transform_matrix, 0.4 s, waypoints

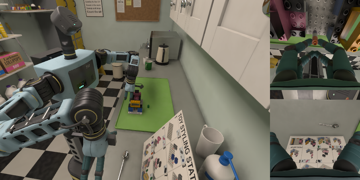R 466 -352 222, 0 0 -100, -25 97 0, 112, tips 19 -95 113, 19 94 113, -19 94 113, -19 -94 113. L 324 149 73, -14 -8 -99, 37 -93 2, 9, tips 18 13 130, 19 -13 131, -19 -6 130, -19 4 130. Base. Camera 646 -520 636, -31 77 -55, 93 37 0
right matrix: -0.967 -0.254 0.003 0.466 -0.254 0.967 0.001 -0.352 -0.003 0.000 -1.000 0.222; gripper: 0.112; thumb: 0.019 -0.095 0.113; index: 0.019 0.094 0.113; middle: -0.019 0.094 0.113; ring: -0.019 -0.094 0.113
left matrix: 0.918 0.369 -0.144 0.324 0.362 -0.929 -0.077 0.149 -0.162 0.018 -0.987 0.073; gripper: 0.009; thumb: 0.018 0.013 0.130; index: 0.019 -0.013 0.131; middle: -0.019 -0.006 0.130; ring: -0.019 0.004 0.130
base: 0.000 0.000 0.000

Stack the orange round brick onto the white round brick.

right matrix: -0.967 -0.254 0.003 0.466 -0.254 0.967 0.000 -0.351 -0.003 -0.001 -1.000 0.222
left matrix: 0.917 0.370 -0.151 0.325 0.362 -0.929 -0.079 0.150 -0.170 0.017 -0.985 0.079; gripper: 0.020; thumb: 0.018 0.020 0.131; index: 0.019 -0.021 0.131; middle: -0.019 -0.015 0.130; ring: -0.019 0.014 0.130
